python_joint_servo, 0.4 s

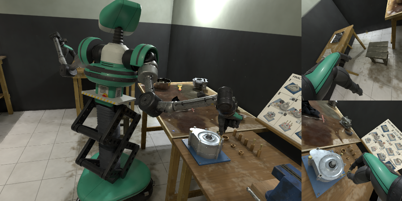R joints -44 26 112 78 87 -103 -65, -69 -689 159, 5 0 -100, 97 -24 5, 0, tips 16 37 124, 16 58 125, 6 45 63, -10 43 56, -22 42 51. L joints 5 50 79 90 59 -115 -44, 241 677 226, 0 0 -100, -100 0 0, 96, tips 15 12 123, 21 -106 124, 4 -106 125, -13 -107 122, -28 -104 102. Torso joints 200. Base. Camera -838 -746 581, 81 44 -39, 50 -86 6
right.servo_j([-0.771, 0.452, 1.954, 1.369, 1.517, -1.790, -1.133])
right.gripper.move(0.000)
right.move_thumb(0.016, 0.037, 0.124)
right.move_index(0.016, 0.058, 0.125)
right.move_middle(0.006, 0.045, 0.063)
right.move_ring(-0.010, 0.043, 0.056)
right.move_little(-0.022, 0.042, 0.051)
left.servo_j([0.085, 0.874, 1.377, 1.573, 1.025, -2.009, -0.763])
left.gripper.move(0.096)
left.move_thumb(0.015, 0.012, 0.123)
left.move_index(0.021, -0.106, 0.124)
left.move_middle(0.004, -0.106, 0.125)
left.move_ring(-0.013, -0.107, 0.122)
left.move_little(-0.028, -0.104, 0.102)
torso.move(0.200)
base.move(0.000, 0.000, 0.000)

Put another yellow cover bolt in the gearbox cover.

right.servo_j([-0.745, 0.435, 1.922, 1.360, 1.499, -1.764, -1.165])
right.move_thumb(0.015, 0.046, 0.121)
right.move_index(0.018, 0.049, 0.122)
right.move_ring(-0.010, 0.043, 0.055)
